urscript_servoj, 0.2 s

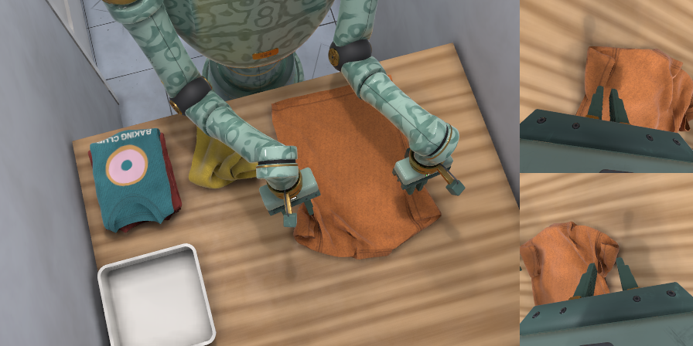R joints 30 -9 -26 96 46 -124 67, 505 -23 113, 34 16 -93, 11 -99 -14, 36. L joints 29 -13 14 97 33 -131 40, 512 245 80, 23 -1 -97, 13 -99 4, 12. Torso joints 368. Base. Camera 697 -149 1302, -24 6 -97, 26 96 -1
servoj([0.5250, -0.1492, -0.4565, 1.6788, 0.8012, -2.1619, 1.1755]) # right
rq_move(171) # right
servoj([0.5043, -0.2267, 0.2378, 1.7006, 0.5706, -2.2851, 0.7009]) # left
rq_move(226) # left
set_torso([0.368])
set_base([0.000, 0.000, 0.0000])

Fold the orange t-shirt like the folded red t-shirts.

servoj([0.5255, -0.1485, -0.4565, 1.6762, 0.8010, -2.1600, 1.1747]) # right
servoj([0.5257, -0.2135, 0.1907, 1.6070, 0.5149, -2.1988, 0.7432]) # left
set_base([0.000, 0.000, 0.0003])
